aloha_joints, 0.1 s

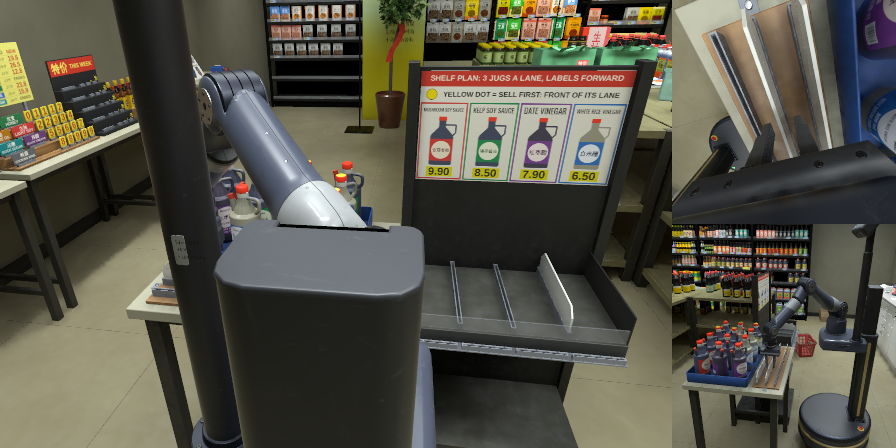R joints -46 65 60 0 55 -43, 460 417 67, 0 -1 -100, 100 -1 0, 30. Torso joints 575. Base. Camera -423 -52 642, 89 15 -44, 16 -99 -2
[-0.808, 1.141, 1.041, -0.008, 0.960, -0.748, 0.28, 0.575, 0.000, 0.000, 0.000]

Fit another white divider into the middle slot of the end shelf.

[-0.808, 1.142, 1.039, -0.008, 0.962, -0.747, 0.00, 0.575, 0.000, 0.000, 0.000]
